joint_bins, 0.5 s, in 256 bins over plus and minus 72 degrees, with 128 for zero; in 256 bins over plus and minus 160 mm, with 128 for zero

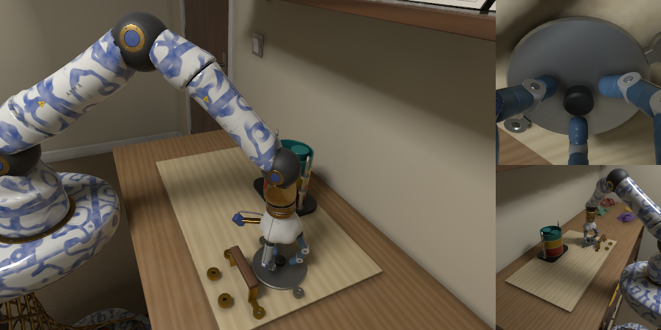R joints 13 49 -25 89 27 42 -74, 538 -269 34, 8 -6 -99, 90 44 5, 40, tips 0 -28 147, 24 14 146, -24 14 147. Torso joints 581. Base. Camera 242 -639 589, 39 74 -54, 90 -44 5

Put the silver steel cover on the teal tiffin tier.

128 128 128 128 128 128 128 37 128 134 128 124 126 128 134 124 128 128 128 128 128
